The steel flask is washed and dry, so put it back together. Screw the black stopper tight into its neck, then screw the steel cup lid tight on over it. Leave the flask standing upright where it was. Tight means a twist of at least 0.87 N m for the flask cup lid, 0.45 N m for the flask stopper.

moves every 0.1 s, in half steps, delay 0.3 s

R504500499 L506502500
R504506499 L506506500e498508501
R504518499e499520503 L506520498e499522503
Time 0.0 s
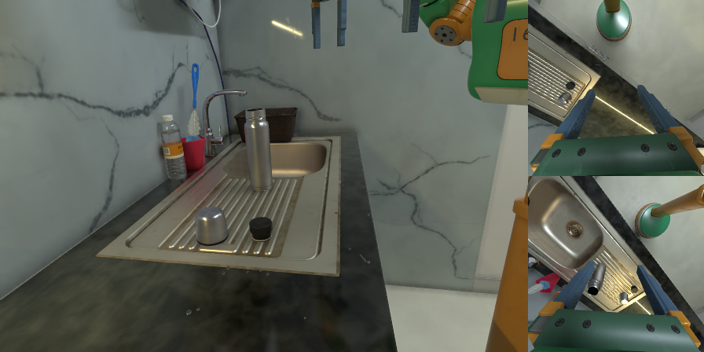C521 R539498465501600500551500414080e556450417 L548497340501600500551499414080e594459336

R504532499e499534503 L506534498e499536503
R502536499e499540503 L506538500e499540503
R502528499e499532503 L506530500e499532503
Le499518503
hold
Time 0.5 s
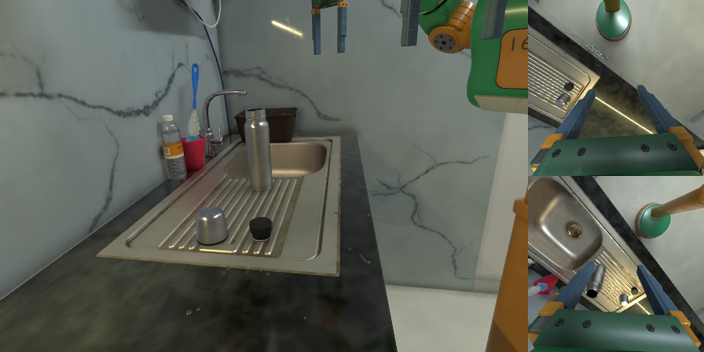C521 R539504465501600500551500414080e556456417 L548503340501600500551499414080e594465336

hold
hold
hold
R490506497501484502496
R474510495501464504500
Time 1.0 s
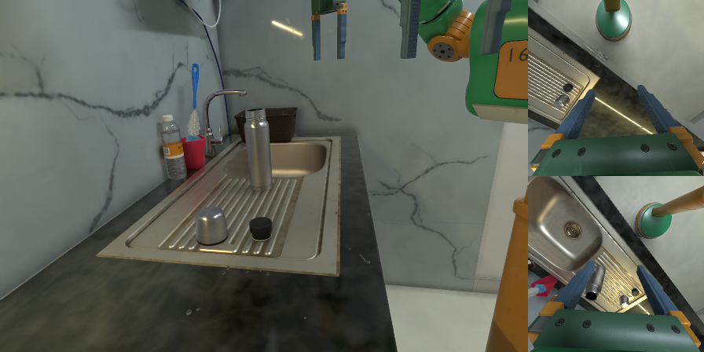C521 R539505465501600500551500414080e556458417 L548505340501600500551499414080e594467336

R457514493502440506500
R445518491503424507500
R439520491504416509500
R439520491505416509500
R437520492507416508500
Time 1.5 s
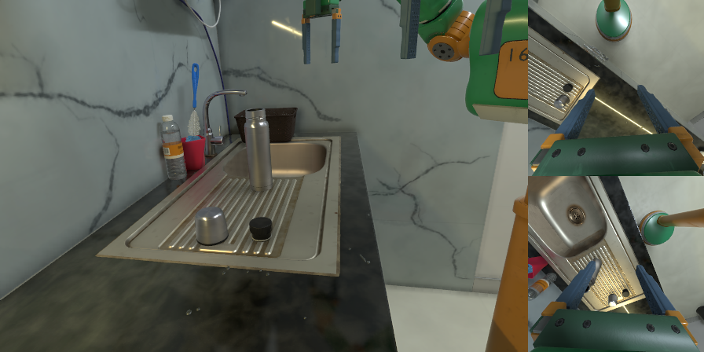C521 R530508464497600501579503439076e555458418 L548505340501600500551499414080e594467336

R436520490508414510500
R436520490508414510500
R436522490510416509500e491512521
R437522492512416508500e488518524
R439522491514416510500
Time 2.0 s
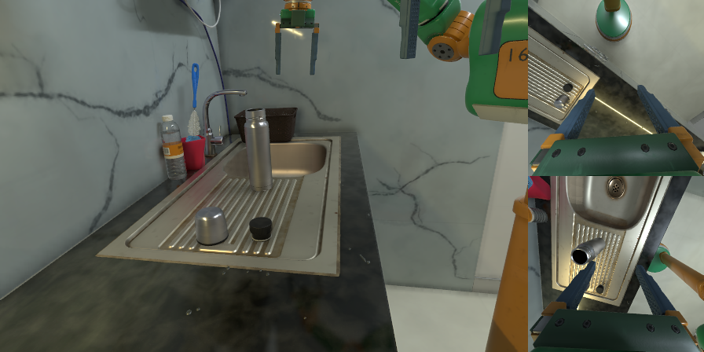C521 R513514462490599502599510511076e552461421 L548505340501600500551499414080e594467336

R439524491514414510500
R439526491514416508500
R443532491515416507500
R452536492518418508500
R471530496515432507500 L506502500
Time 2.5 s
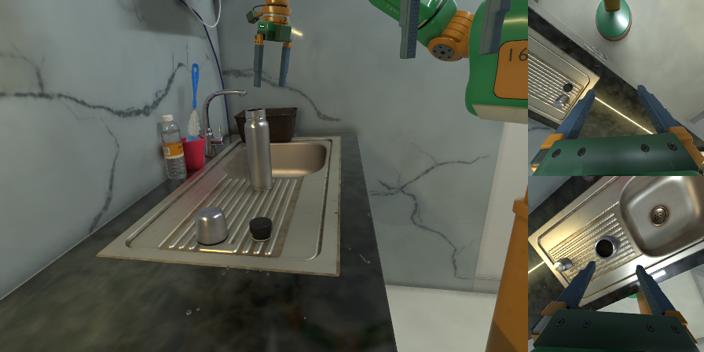C521 R496520459483598503564509577076e548468427 L548505340501600500551499414080e594467336

R489522498511452507500
R499512498506474504500
hold
hold
hold
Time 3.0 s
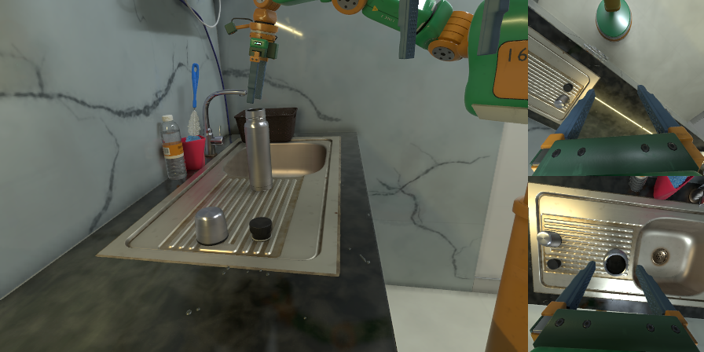C521 R488527459477597504517500599076e546471427 L548505340501600500551499414080e594467336

hold
hold
R508498499
R510498498
hold
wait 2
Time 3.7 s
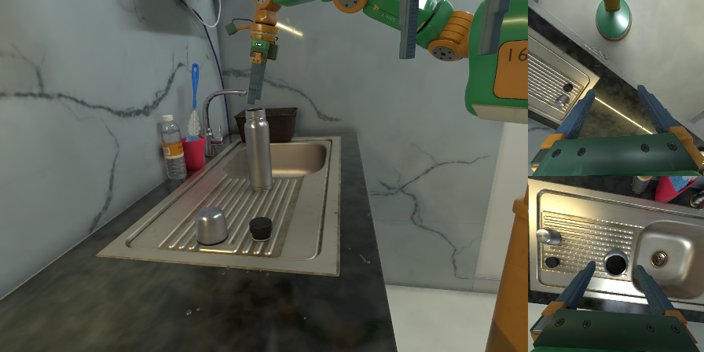C521 R489527459476597504517500599076e546471427 L548505340501600500551499414080e594467337

R504508499
R502518499
R502530499
R502538499
R504536499
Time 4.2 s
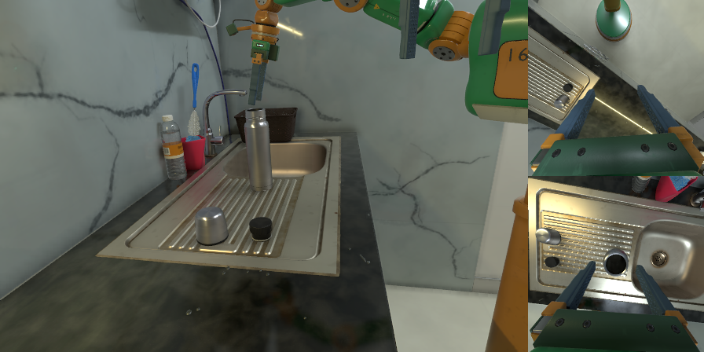C521 R489529459476597504517500599076e546471427 L548505340501600500551499414080e594467337

R506530500
R506520498
R504510499
R504504499
hold
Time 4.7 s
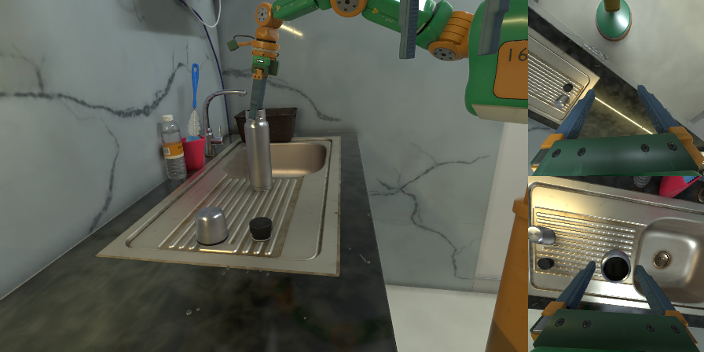C521 R489537459476597504517500599076e545473426 L548505340501600500551499414080e594467337

hold
R504498499500500500460
R504498499500500500460
R504498500500500500460
R506498500500500500460
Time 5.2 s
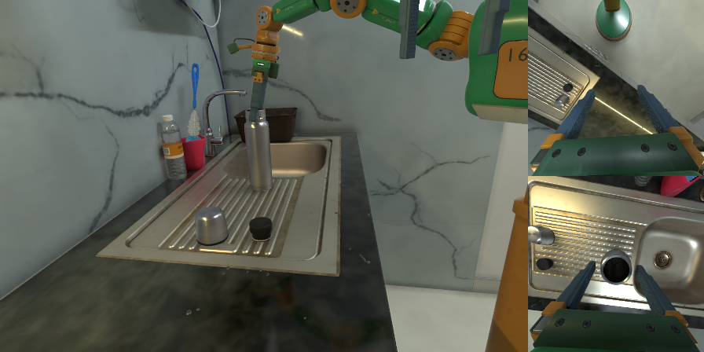C521 R488538459476597504517500599075e544474426 L548505340501600500551499414080e594467337

R506498498500500500490
R506498498500500500490
R506498498500500500490
hold
hold
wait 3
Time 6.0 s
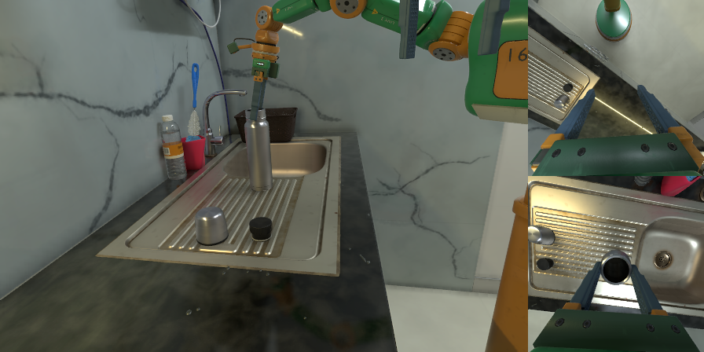C521 R488538459477597504517500599052e544474426 L548505340501600500551499414080e594467336

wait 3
R506486498500490500500 L512512498503490497500
R507474495501480502500 L516522498507478491500
R509454484501468502500 L523532498513464484500
R516440468500460500500 L525540499516454481500
R529450440500456500500 L526544501519448482500
R540474414499456503500e534444453 L525544503522448483500
R547490399500454500500e538448447 L522544507524448485500
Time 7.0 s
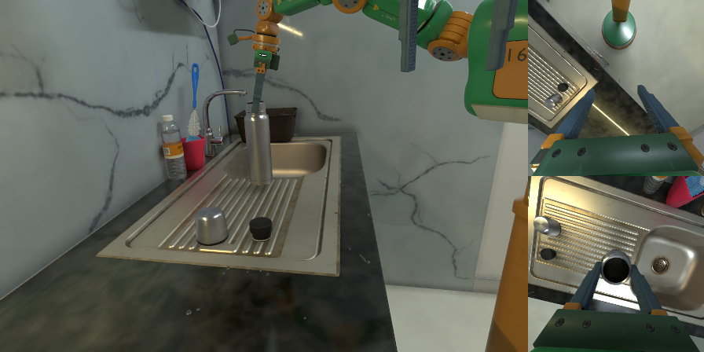C521 R489530456477597499496500600052e547470427 L550511340510599509569499428080e593469332

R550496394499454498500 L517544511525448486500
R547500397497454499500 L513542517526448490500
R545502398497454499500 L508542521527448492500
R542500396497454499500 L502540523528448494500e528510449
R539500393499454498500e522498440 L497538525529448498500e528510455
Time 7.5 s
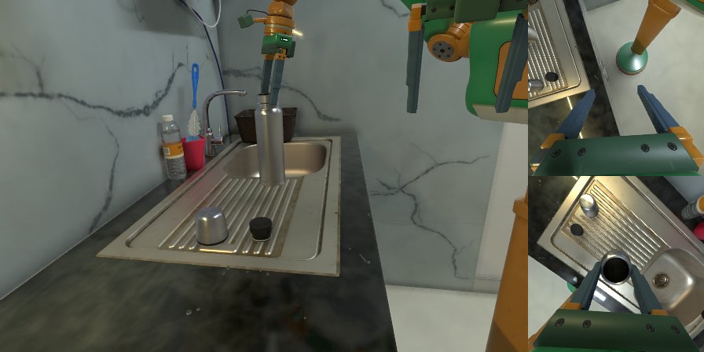C521 R499526431477597490457499590052e557457413 L554523342513593535594499467080e598470316

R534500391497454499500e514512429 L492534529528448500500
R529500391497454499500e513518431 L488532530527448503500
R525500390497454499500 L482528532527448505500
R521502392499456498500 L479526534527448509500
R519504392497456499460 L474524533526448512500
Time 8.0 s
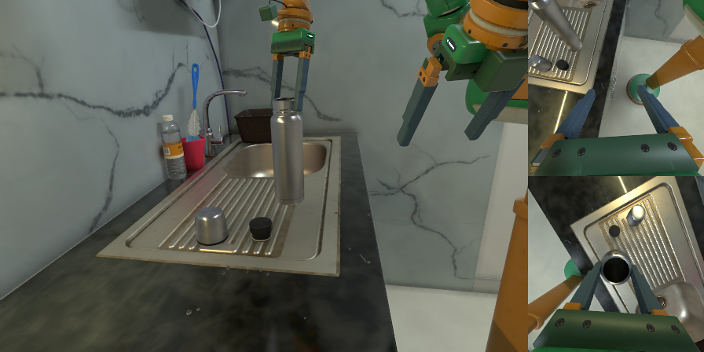C521 R507526404484597482424499565052e564456397 L552533350493581558599499513080e605472304

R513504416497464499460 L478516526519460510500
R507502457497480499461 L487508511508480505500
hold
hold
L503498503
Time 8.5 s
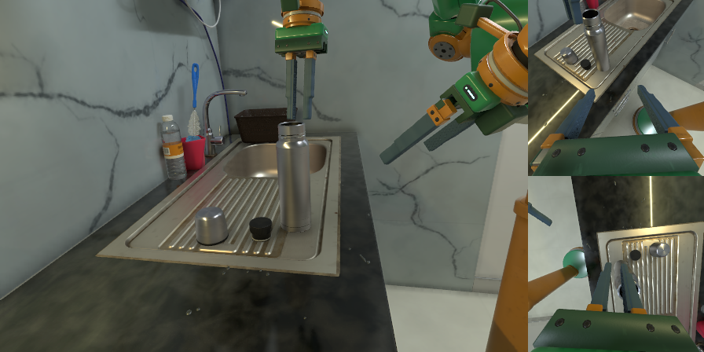C521 R510526382491597479407500538000e566459390 L547538356465568565588500548080e610475299

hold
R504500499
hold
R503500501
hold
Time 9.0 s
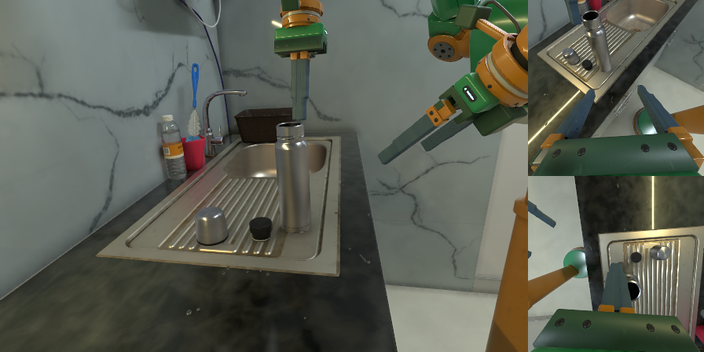C521 R510527382491597478407500538000e566459390 L547538357465568565588500548080e610475299

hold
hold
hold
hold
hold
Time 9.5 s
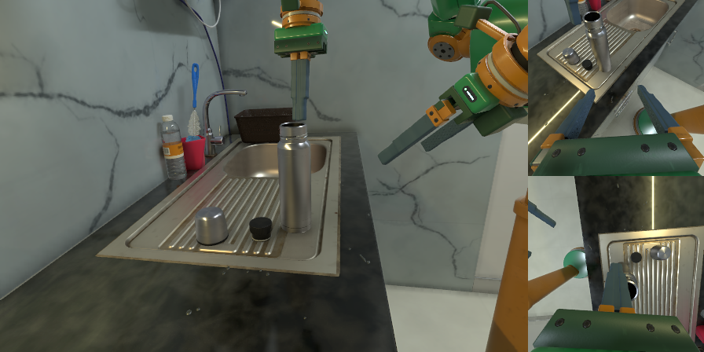C521 R510527382491597478407500538000e566459390 L547538357465568565588500548080e610475299

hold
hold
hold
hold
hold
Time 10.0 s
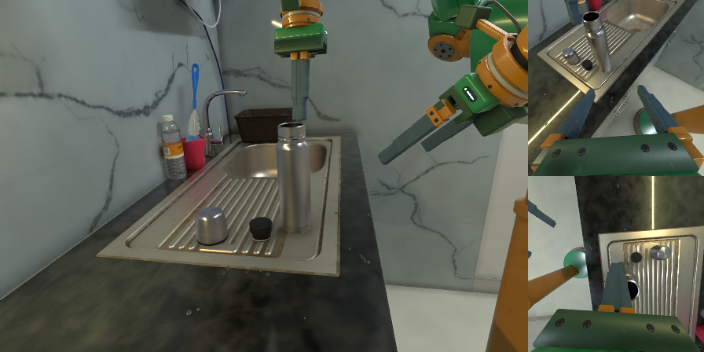C521 R510527382491597478407500538000e566459390 L547538357465568565588500547080e610475299

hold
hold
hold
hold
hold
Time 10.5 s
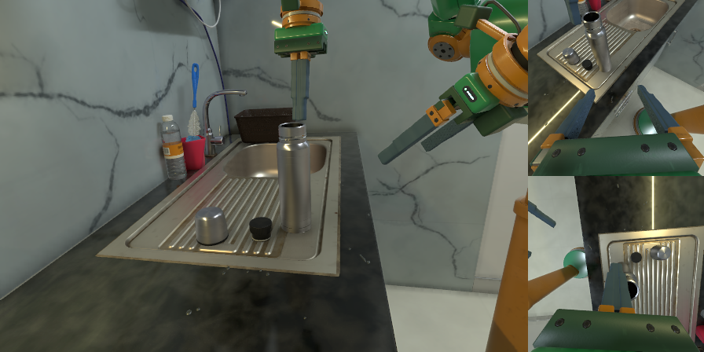C521 R510527382491597478407500538000e566459390 L547538357465568565588500547080e610475299

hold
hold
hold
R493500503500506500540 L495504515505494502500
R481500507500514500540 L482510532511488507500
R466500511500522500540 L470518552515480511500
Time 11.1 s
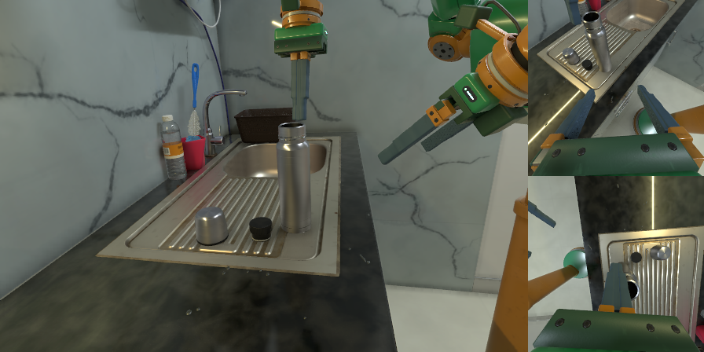C521 R510527382491597478407500538000e566459390 L547538357465568565588500547080e610475299

R456500512501526502540 L463522565518474514500
R450500515501530502524 L458524571521472516500
R450500515501532502500e463534503 L457524572522472518500
R450498515501532502500e460536508 L455524568520472518500
R454500513501530502500e461534515 L454524566520470520500
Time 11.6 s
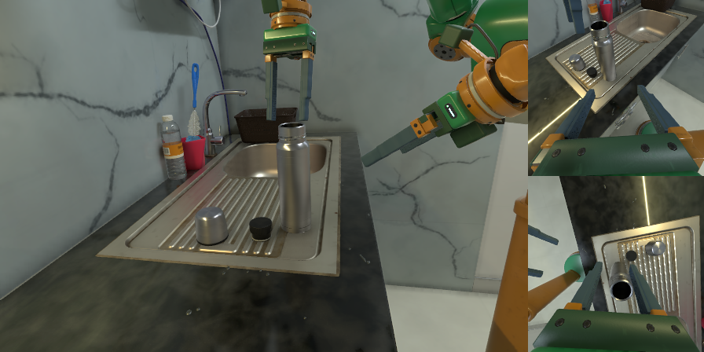C521 R502527384488597480415500553064e559463392 L540541368450557565580501560080e602482302

R454500513498530501500e462536523 L452524561519470521500
R457500512499530503500 L453522552517472522500
R469500509501524502500 L464516535513476518500
R483498506501518502500 L477512519512482515500
R494498502 L489504506
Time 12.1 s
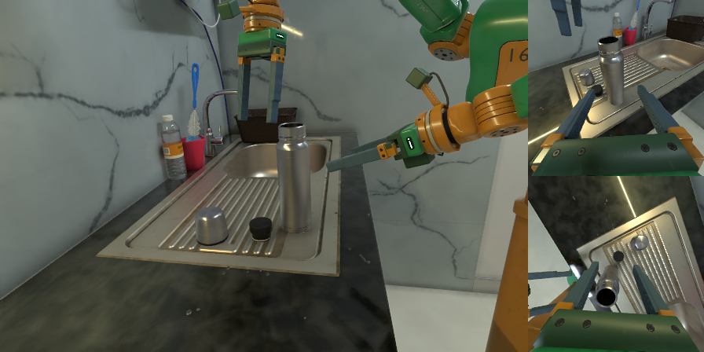C521 R488527388483597484433501574064e550472396 L527548385427536558562500578080e590502314

L500500500
hold
hold
hold
hold
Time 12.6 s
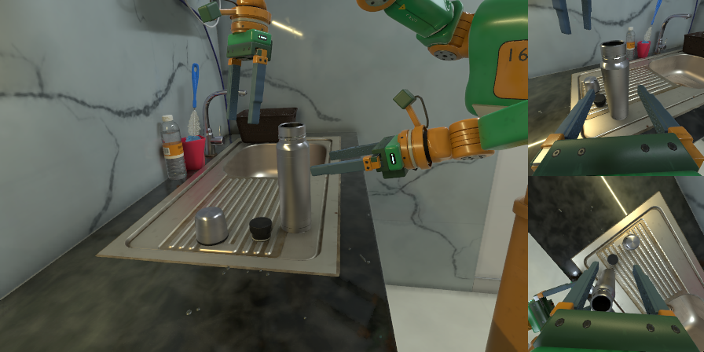C521 R484527390481597486441500581064e548474398 L522550389419526552554500584080e590510318

R504500500
R504500500
R504500500500502500500
hold
L504500500
hold
L499500503
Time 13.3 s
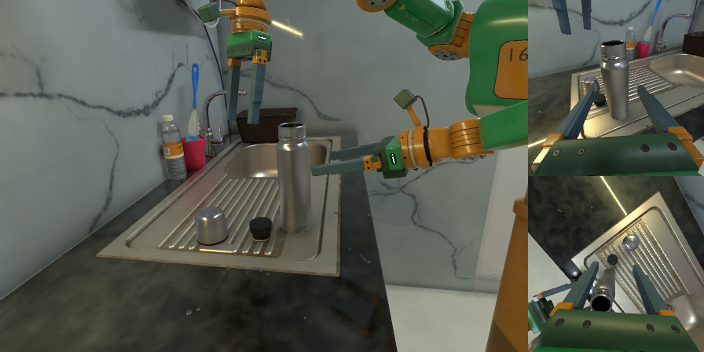C521 R484527390481597486442500581064e547474398 L522550389419526552554500584080e590510318

L488502509
L475506518
L463510527
L454512530
L452514531
R506500500 L459512528
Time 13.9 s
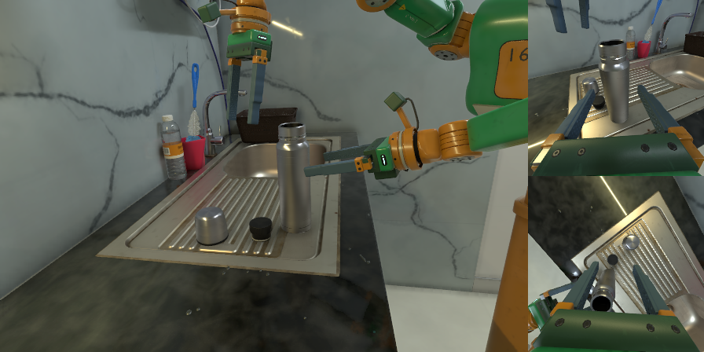C521 R484527390481597486442500581064e547474398 L517552393419526552554500584080e588512323

R506500500 L468508523
L476506515499498503500
L486504509
L495502504
hold
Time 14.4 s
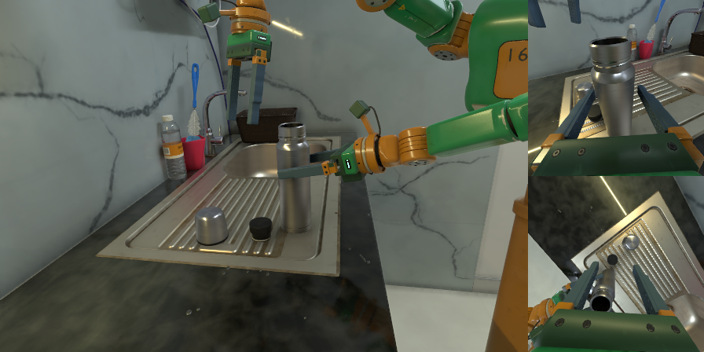C521 R484527390481597486442500581064e547474398 L506555400419526552554501584080e588518336

hold
hold
L504498499500500500460
L504498500500500500460
L504498500500500500460
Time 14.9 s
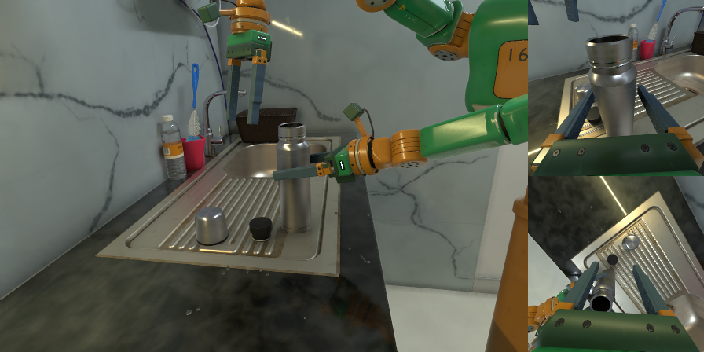C521 R484527390481597486442500581064e547474398 L505556400418526551553501585080e588519338

L504498500500500500490
L504498499500500500490
L504498499500500500490
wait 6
L506494498
hold
hold
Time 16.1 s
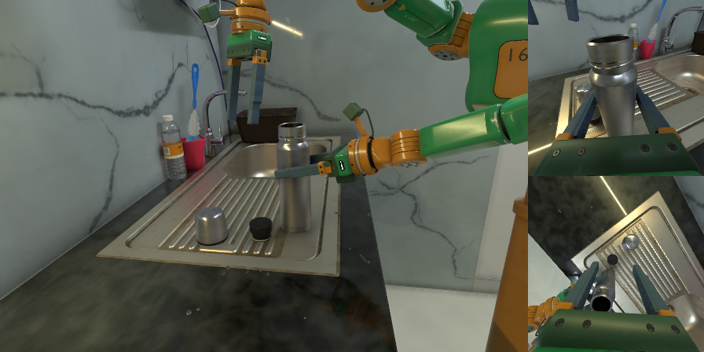C521 R484527390481597486442500581064e547474398 L505556400418526551553501585064e588518338

hold
L504486500500498500500
L505476496500494500500
L504460488500490500500e491468486
R506502500 L505448474501488502500e490462474
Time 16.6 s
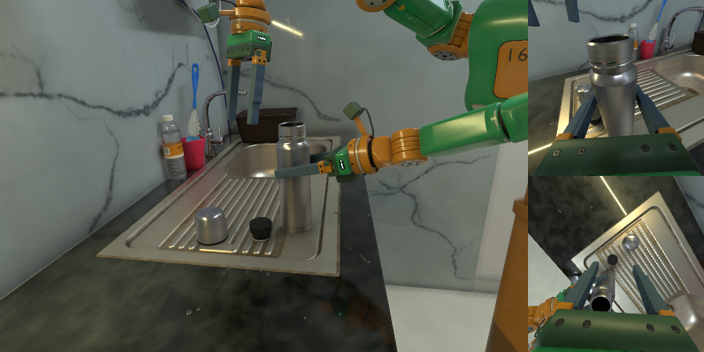C521 R484527390481597486442500581064e547474398 L505555400418527551553501585064e588517338

R508516499502502499500 L511454449501486502500e496464455
R511534500501504497500 L513472422501486502500e505476438
R513556501502506495500 L514486407500486500500e511488434
R513572501504506494500 L513496405500486500500e515492439
R514582503504508494500 L512500408500484500500
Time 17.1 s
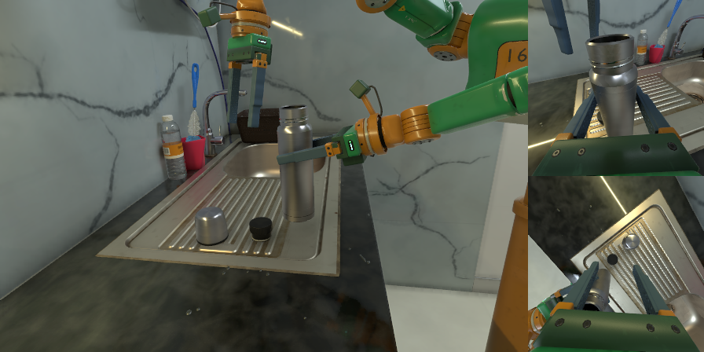C521 R484530390482597487443501582064e548475396 L506545390413526542543501590064e586508328

R514582503504508494500 L512504412501484502500
R514580503504508494500 L510516430501484502500
R514580503504508494500 L508528452500486500500
R514578503504510494500 L505530474500488500500
R512572504504510494500 L502522489500490500500
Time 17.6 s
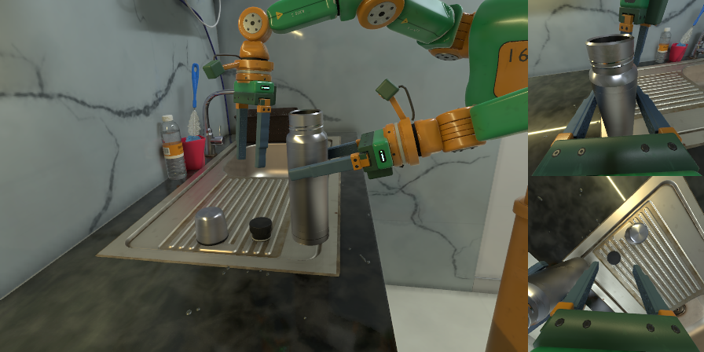C521 R487551391487599491449501586064e546483393 L508546368408526530531501595064e591508314

R511554502504508494500 L503510497
R509534501503504497500
R509514501502502499500
hold
R506498500
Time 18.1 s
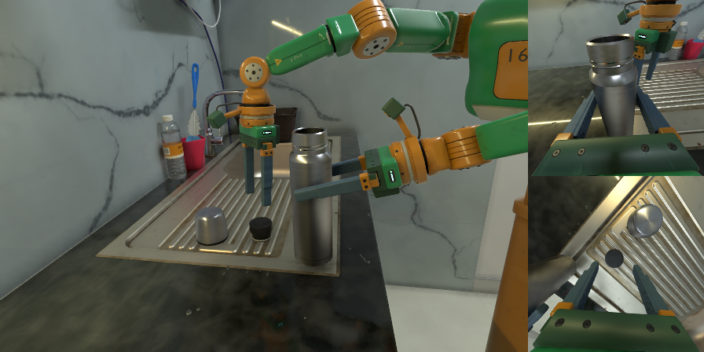C521 R488567391492600495455500589064e544494393 L508551365407527524525501597064e592511315

hold
hold
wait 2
L502500499
hold
hold
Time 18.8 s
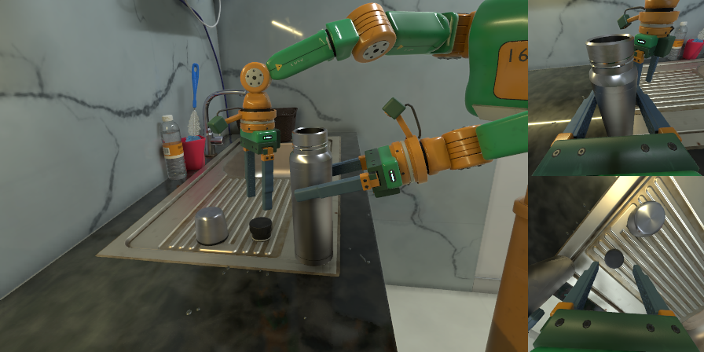C521 R488568391492600496455500589064e544494393 L508551365407527524525500597064e592511315

L504498500
hold
L504500500
L504504499
L504506499
L504508499
L504508500
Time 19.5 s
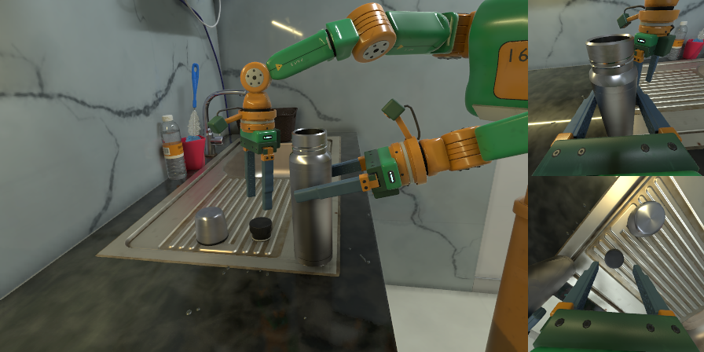C521 R488568391492600496455500589064e544494393 L508552365407527524525501597064e592512315

L504506500
L504506499
L504508499
L504498499
hold
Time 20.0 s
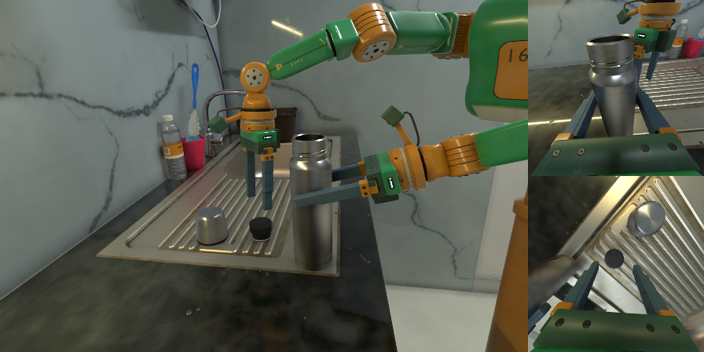C521 R489568391492600496455500589064e544494393 L508554365406526524525501597064e592514315

hold
hold
hold
hold
R506510498
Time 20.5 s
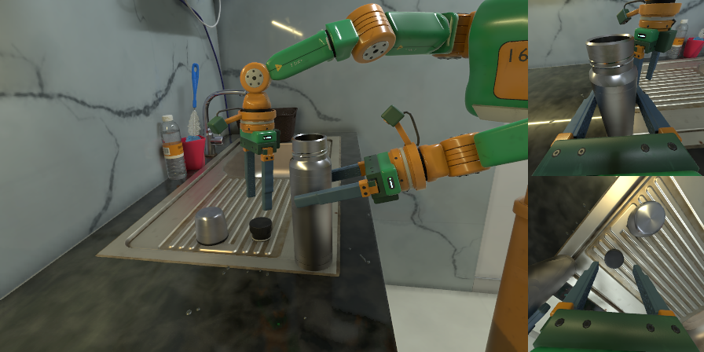C521 R488568391492600496455500589064e544495393 L508554365407526524525500597064e592513315

R504524494
R504540494
R505548496 L502498499
R504548499
R504538500
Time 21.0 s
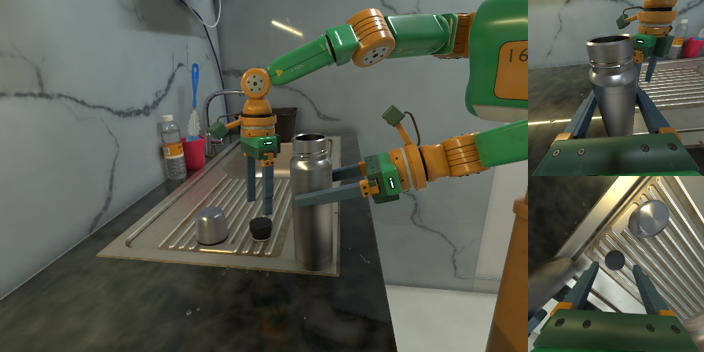C521 R488573390492600496455500589064e543498394 L508554365407527524525500597064e592513315

R506526500
R506514500
R506504500
hold
hold
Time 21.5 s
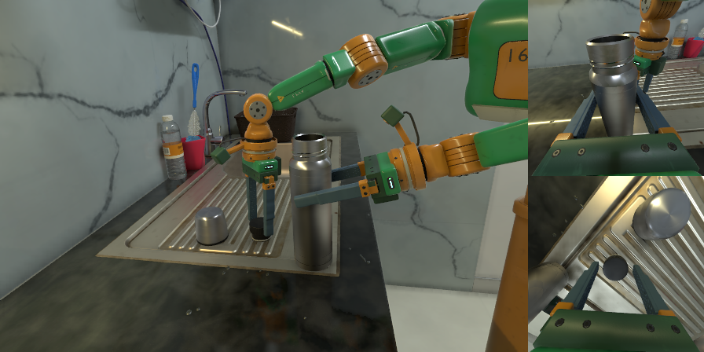C521 R488582390492600496455500589064e542506398 L508554365407527524525501597064e592513315

R507498502500500500460
R507498502500500500460
R507498502500500500460
R506498500500500500490
R506498500500500500490
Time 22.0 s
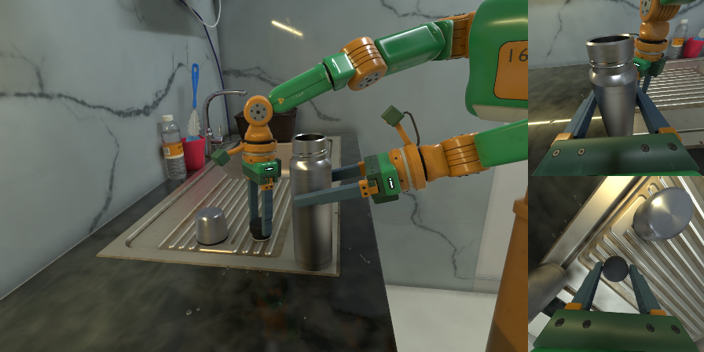C521 R488582390492600496455500589045e542507398 L508554365407527524525500597064e592513315

R507498502500500500490
R507498502 L504498499
hold
hold
hold
hold
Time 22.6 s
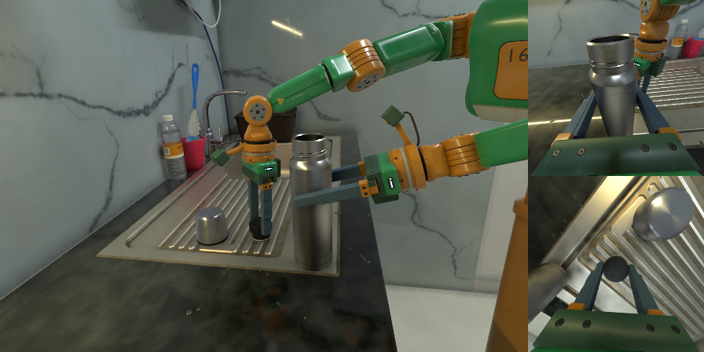C521 R488582390492600496455500589045e542508399 L508554365407527524525500597064e592513315

hold
R507474502501492502500
R506446500501484502500
R508412499500474500500
R512390498500466500500
R513380495500462500500
R516380492500462500500
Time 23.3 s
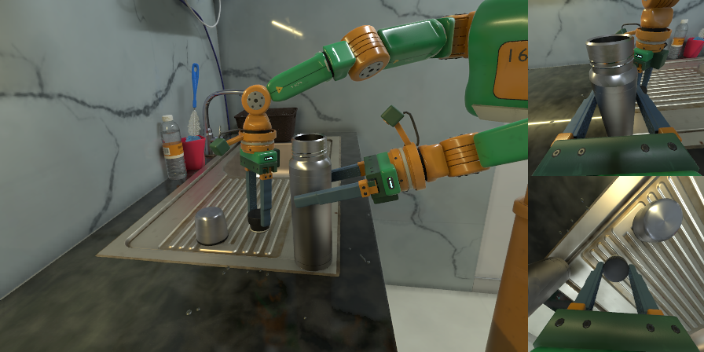C521 R488573390492600495446500584045e543499395 L508554365407527524525500597064e592513315

R518382487499462498500
R523382483499462498500
R528384479502462499500
R534390472500462500500
R550408456499462498500
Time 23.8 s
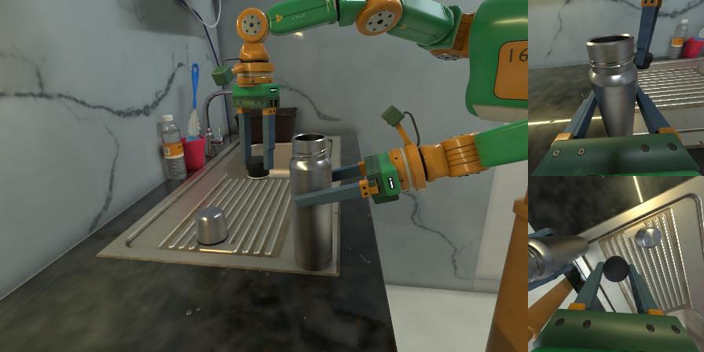C521 R491542387494600492421500562045e546481393 L508554365407527524525501597064e592513315

R565428441499462498500
R576458429499462498500
R579484425499464498500
R565498441499470498500
R543502462499478498500
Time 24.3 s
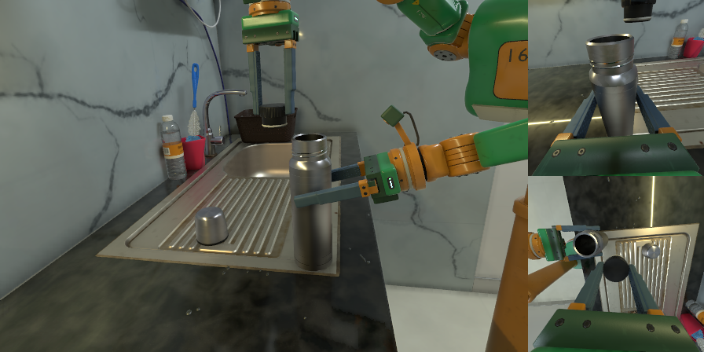C521 R502521375496600491405499532045e555471388 L508554365407527524525501597064e592513315

R523502483499488498500
hold
R504500500
hold
hold
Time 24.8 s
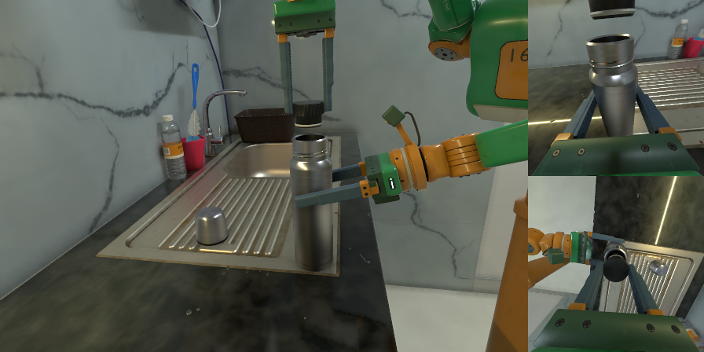C521 R511520365499600491401500516045e563469382 L508554365407527524525500597064e592513315

hold
Re494498507
hold
R504504500
R504508499
R505516496
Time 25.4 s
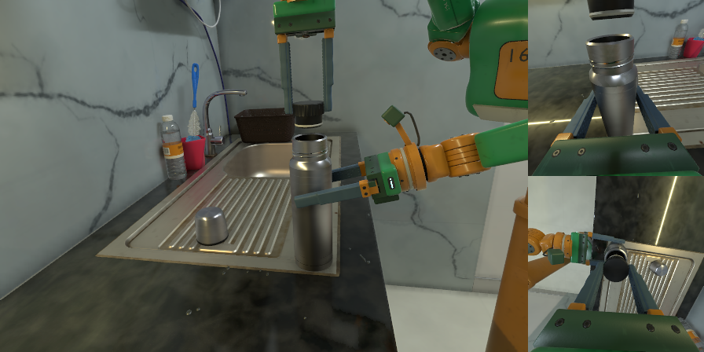C521 R511520365499600490401500516045e562468383 L508554365407527524525500597064e592513315

R505522496
R504524499
R504524500e496504500
R504520500e496502501
R503516501e494502502
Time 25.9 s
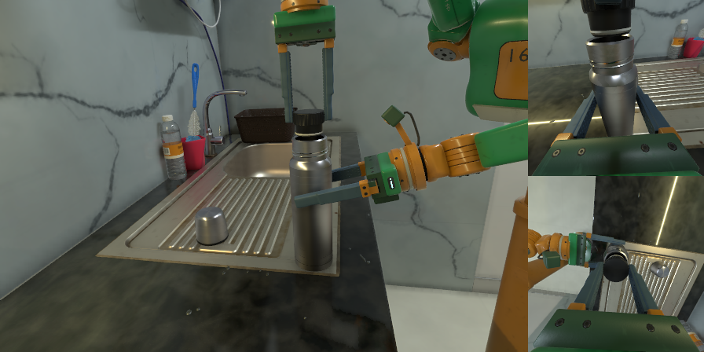C521 R511525364499600491401500516045e563470381 L508554365407527524525500597064e592513315

R503510501
R503506501
R503506501
hold
hold
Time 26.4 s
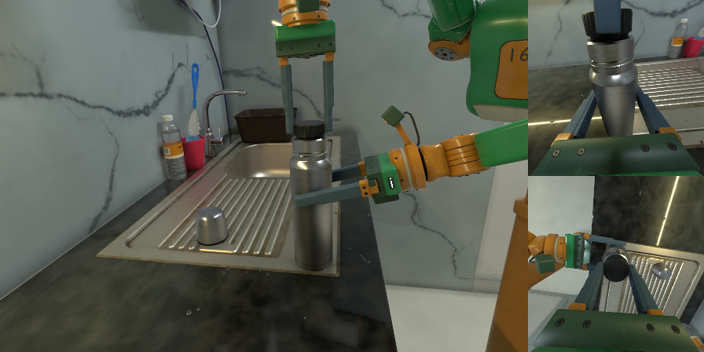C521 R512528364499600490401500516045e563469381 L508554365407526524525501597064e592514316

R501506502503534501500e501496504
R501506502503566501500e507488506
R501504504503576501500
R501504504503566501511e505492502
R501504504503542501500
hold
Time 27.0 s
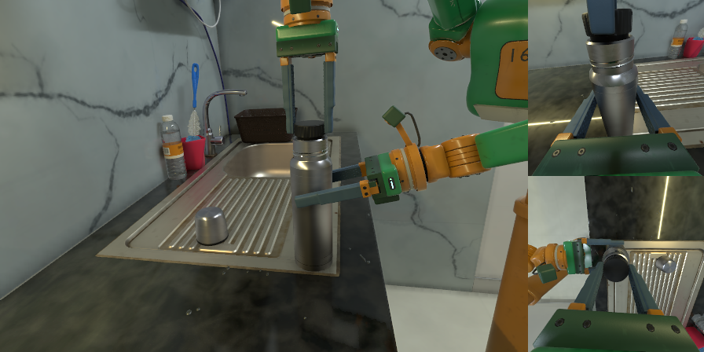C521 R512528364496600491410501544045e564467382 L508554365406526524525501597064e592514316

hold
R504498500501496502500
R504498500502476499500
R504498500503450497500e483518500
R504498500505426496500e480528493
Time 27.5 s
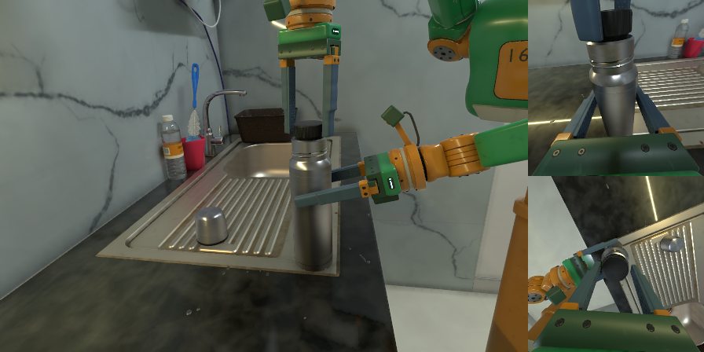C521 R511529364494600493423500564056e565466382 L508554365407527524525500597064e592513315

R504500500506410498500e482530492
R506500500506402498500
R507500502506402498500
R505498502504402500500e489518498
R505500502503402501500
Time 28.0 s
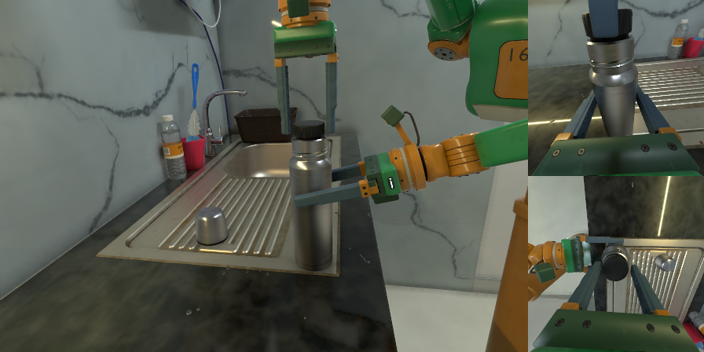C521 R511528365499600496401500512056e561471382 L508554365407527524525500597064e592513315

R506500500501400502500
R504500500500402500500
R504500500500402500500
R505500502497404499500
R505498502497420499500
